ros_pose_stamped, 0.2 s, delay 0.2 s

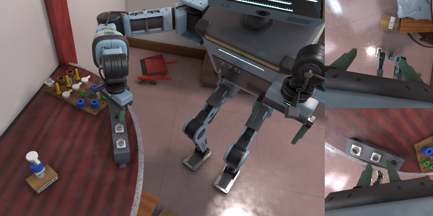R 539 -250 138, 1 -2 -100, -8 -100 1, 36. L 380 206 297, 0 0 -100, 0 -100 0, 110. Base. Camera 961 229 805, -59 -40 -70, -63 77 9
right_pose: {position: {x: 0.5390, y: -0.2502, z: 0.1378}, orientation: {x: 0.999, y: -0.038, z: 0.005, w: 0.008}}
right_gripper: {position: 0.0361}
left_pose: {position: {x: 0.3799, y: 0.2062, z: 0.2971}, orientation: {x: 1.000, y: 0.000, z: 0.000, w: 0.000}}
left_gripper: {position: 0.1100}
base: {forward: 0.0000, left: 0.0000, turn_left: 0.000}

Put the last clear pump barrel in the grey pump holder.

right_pose: {position: {x: 0.5435, y: -0.3478, z: 0.1492}, orientation: {x: 0.986, y: -0.165, z: 0.001, w: 0.009}}
left_pose: {position: {x: 0.3799, y: 0.2058, z: 0.2972}, orientation: {x: 1.000, y: 0.000, z: 0.000, w: 0.000}}
base: {forward: 0.0000, left: -0.0001, turn_left: 0.000}
